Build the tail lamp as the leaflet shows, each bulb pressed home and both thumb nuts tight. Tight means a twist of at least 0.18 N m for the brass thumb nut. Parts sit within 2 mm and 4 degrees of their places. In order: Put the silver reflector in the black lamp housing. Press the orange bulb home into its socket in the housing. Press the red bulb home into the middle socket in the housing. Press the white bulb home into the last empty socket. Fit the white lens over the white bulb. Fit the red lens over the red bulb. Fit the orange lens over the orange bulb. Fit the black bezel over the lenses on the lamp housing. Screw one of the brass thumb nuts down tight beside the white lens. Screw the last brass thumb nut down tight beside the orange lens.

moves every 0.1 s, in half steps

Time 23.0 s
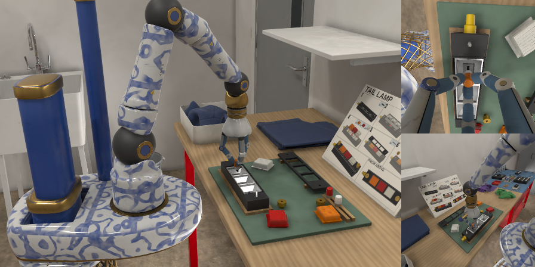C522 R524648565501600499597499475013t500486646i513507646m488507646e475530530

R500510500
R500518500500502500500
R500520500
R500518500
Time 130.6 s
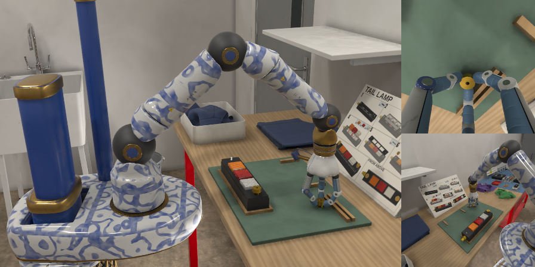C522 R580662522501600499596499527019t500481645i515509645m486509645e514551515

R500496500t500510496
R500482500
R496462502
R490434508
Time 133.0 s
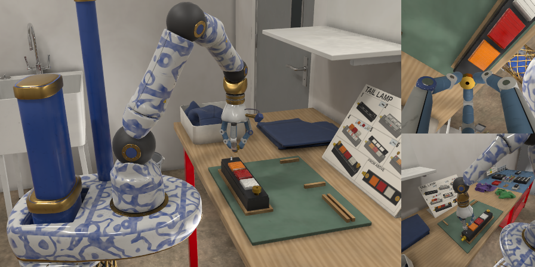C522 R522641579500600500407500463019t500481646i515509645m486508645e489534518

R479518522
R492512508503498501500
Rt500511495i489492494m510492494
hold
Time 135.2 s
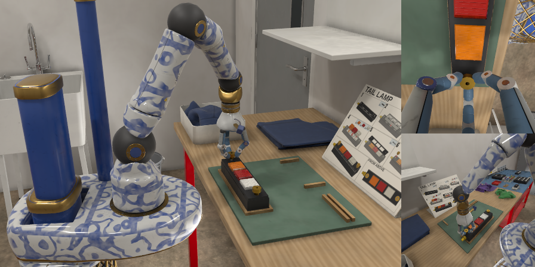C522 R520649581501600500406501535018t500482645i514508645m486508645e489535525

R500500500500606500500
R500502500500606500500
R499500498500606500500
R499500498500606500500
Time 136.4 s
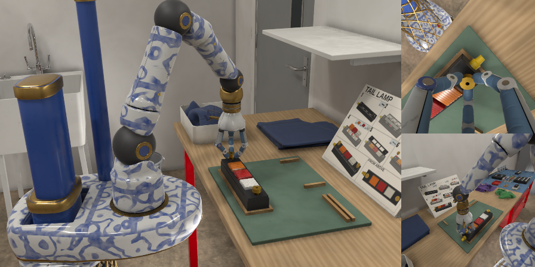C522 R521649581500600500592500539018t500482645i514509645m486508645e480533534

R496502502500606500500
R496502502500608500500
R496502502500608500500
R496502502500606500500
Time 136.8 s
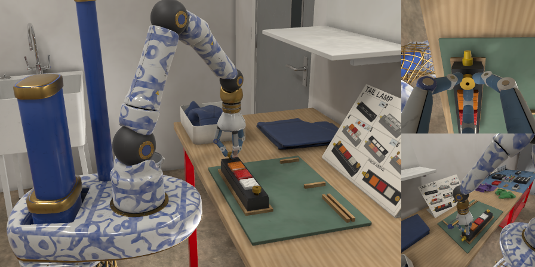C522 R521649580500600500592500461018t500482645i514509645m486509645e478533536

R497502503500606500500
R497502503500606500500
R497502503500606500500
R497502503500606500500
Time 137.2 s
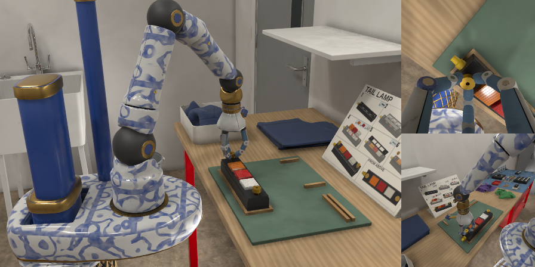C522 R521649580500600500536500407018t500482645i514509645m486509645e475533538

R498502505500592500500
R498502505500554500500
hold
hold
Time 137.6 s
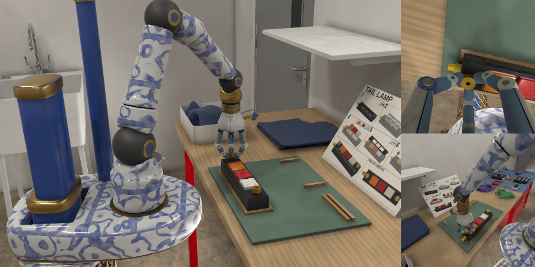C522 R520649580500600500493500400018t500483645i514509645m486509645e474533540

R499500503t500518490i479485486m521484485
R499500503500492500500t500509496i490493495m510492494
R499500503500480500500t500499500i499500500m500500501
R499500503500466500500i501500500m499500500
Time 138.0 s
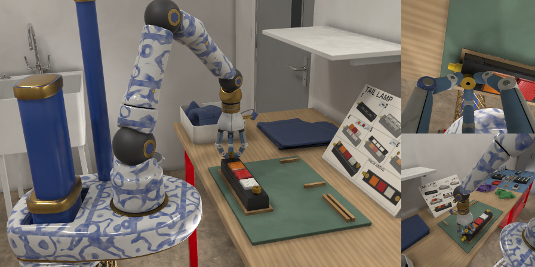C522 R520649580501600500499500400020t500482645i515511646m485510646e474533539

R499500503500434500500t500498500i501500500m499501500
R499502503500404500500t500498500i502499499m499501499
R500500500500390500500t500496500i503499499m498502499
R500500500500388500500t500495501i505501500m495503500
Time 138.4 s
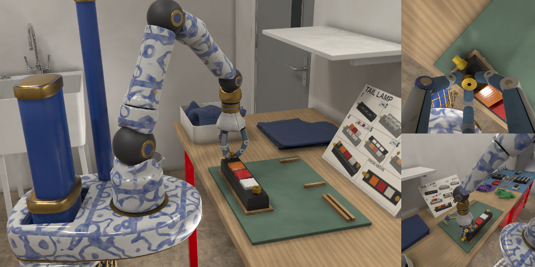C522 R520649581500600500558500418026t500479645i518511645m482511646e476533538

R500500500500388500500t500496501i505502501m494503501
R500500500500388500500t500497501
R500500500502390499500m498500501
R500500500502390499500
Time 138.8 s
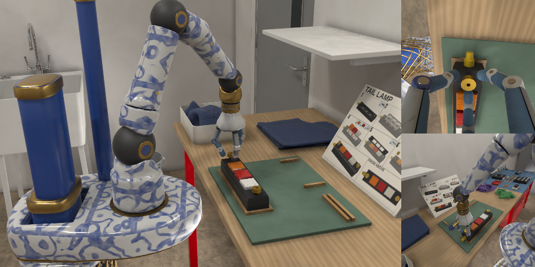C522 R520649581500600501599500488036t500475647i522513646m477514646e478533535

R499500498500388500500t500499500
R501500497500388500500
R500500500500388500500
R500500500500390500500
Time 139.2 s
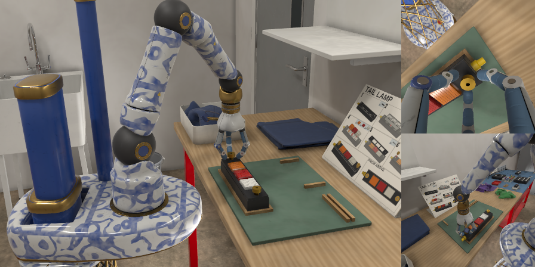C522 R520649581500600501575499566037t500474647i523513646m477513647e481533532

R500500500499390498500
R500498500500390500500
R500498500500388500500
R500500500500388500500
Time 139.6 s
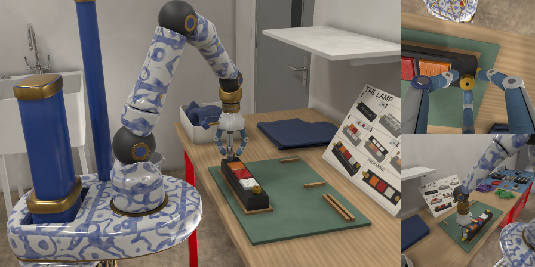C522 R520649581500600501502499600037t500474647i523513646m477513647e484533530

R500500500500388500500
R500500500500390500500
R500500500500388500500
R500500500500388500500
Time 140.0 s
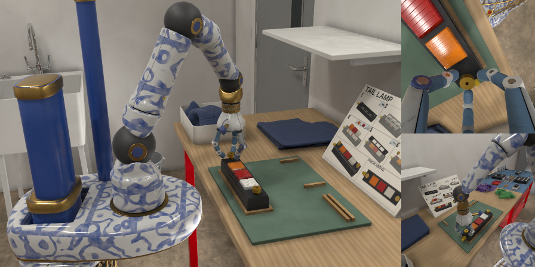C522 R520649581499600500428499569037t500474647i523513646m477513647e488534527

R499500498502390499500
R499500498502390499500
R500500500500388500500
R500500500500390500500
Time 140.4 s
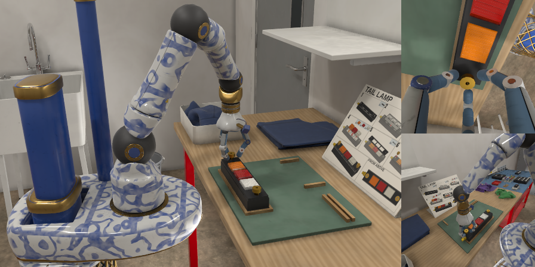C522 R520649581499600501400500492037t500474647i523513646m477513647e492536523

R500500500500390500500
R500500500500396500500
R502500499500434500500
hold
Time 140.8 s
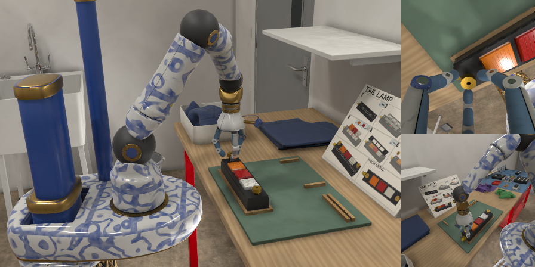C522 R520649581499600500428500431037t500474647i523513646m477513647e497538519

hold
hold
Rt500503500i499499500m503498500
R500498500502502499500t500508500i494496500m507496500
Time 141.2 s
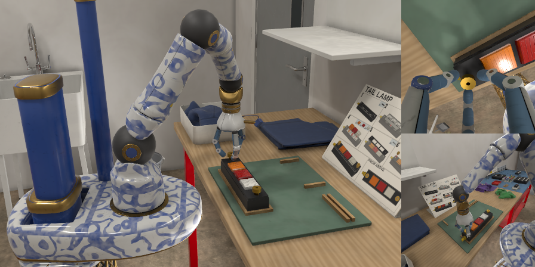C522 R520649581499600500429500430034t500475647i522513646m479512647e497538519

R500498500502504499500t500512500i491495500m510494500
R500498500500506500500t500505500i491495500m505497500
R500500500498510501500t500500499i499500500
R500500500500522500500t500509495i490494494m512493493
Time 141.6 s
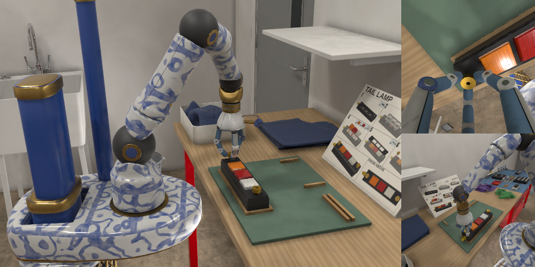C522 R520649581500600500424500435022t500481646i517510647m484510647e497538519

R500500500500536500500t500518491i480489487m522487486
R500500500500566500500t500524487i472484480m528483479
R500500500500594500500i473485481m527483480
R500500500499606498500t500522488
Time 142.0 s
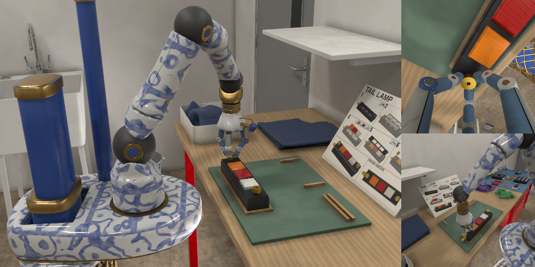C522 R520649581500600501401500484018t500483646i516509646m486510646e494536522

R498500501499608498500
R498500501500608500500m525482481
R497500499500608500500
R497500499500608500500
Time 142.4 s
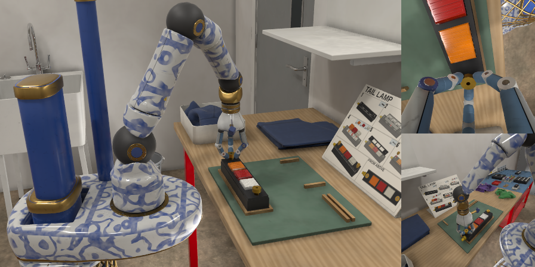C522 R520649581501600500420501561018t500483646i516509645m486509646e488534526

R498502501500608500500
R498502501500608500500
R498502501500608500500
R498502501500608500500
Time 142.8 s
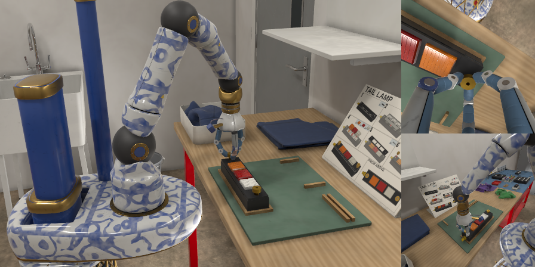C522 R520649581501600500489501599018t500483646i515509645m486509646e485534529

R496502502501608502500
R496502502501608502500i475485483m525481481
R497502503500608500500
R497502503500610500500
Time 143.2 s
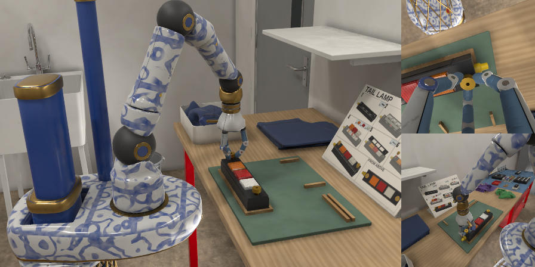C522 R520649581500600499564500576018t500483646i514509645m485508646e482533532

R497502503500608500500
R497502503500608500500i478484483
R497502503500608500500
R497502503500608500500
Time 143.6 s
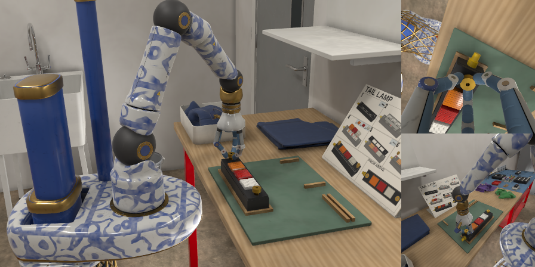C522 R520649581500600499600500506018t500483646i513510645m484508646e480533535

R497502503500608500500i478482483
R497502503500608500500
R497500503500608500500
R497502503500608500500
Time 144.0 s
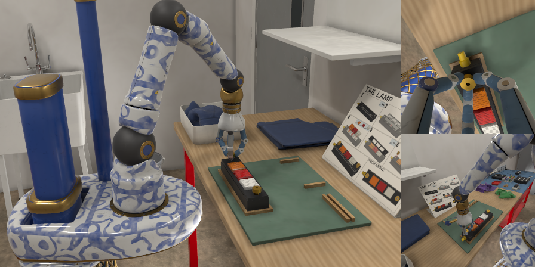C522 R520649580499600499573500432018t500483646i514510645m485509646e477533537

R497502503500610500500
R497502503500608500500
R497502503499608498500
R497502503499608498500
